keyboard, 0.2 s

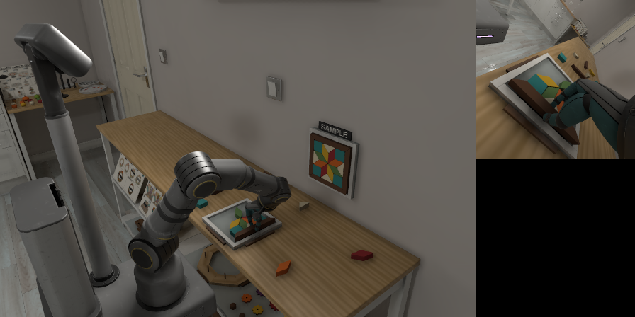R 16 725 962, -2 100 2, -57 -2 82, 8, tips 13 24 105, 13 51 105, 6 37 53. Base. Camera 764, -2 44 90, 100 5 0

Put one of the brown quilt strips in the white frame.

> x1 thumb -1 -8 2 index -1 7 2 middle 0 -2 0
